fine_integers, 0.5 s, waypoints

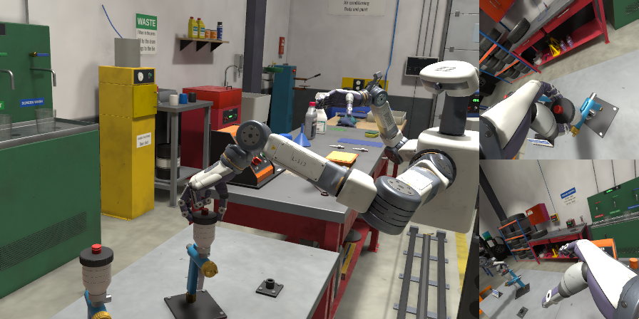R 451 -76 470, -1 90 -43, 94 16 31, 96, tips 15 -12 123, 21 106 124, 4 106 125, -13 107 122, -28 104 102. L 478 673 273, 0 0 -100, -86 -51 0, 51, tips 15 -14 124, 24 -81 125, 6 -80 125, -10 -41 58, -21 -40 53. Base. Camera -90 1501 654, 49 -84 -24, -86 -51 5
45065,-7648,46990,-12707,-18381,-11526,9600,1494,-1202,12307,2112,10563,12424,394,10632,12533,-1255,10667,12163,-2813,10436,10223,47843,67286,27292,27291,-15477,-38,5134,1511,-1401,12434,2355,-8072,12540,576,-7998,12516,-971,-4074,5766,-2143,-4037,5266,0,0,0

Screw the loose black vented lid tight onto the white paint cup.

45126,-7698,46959,-12709,-18376,-11525,9600,1492,-1200,12307,2112,10562,12425,393,10631,12533,-1256,10666,12164,-2813,10435,10224,47788,67262,27275,18017,-25724,12,3518,1644,-4286,11829,2252,-6511,12331,586,-6639,12194,-1063,-4238,5601,-2142,-4130,5079,-3,2,1
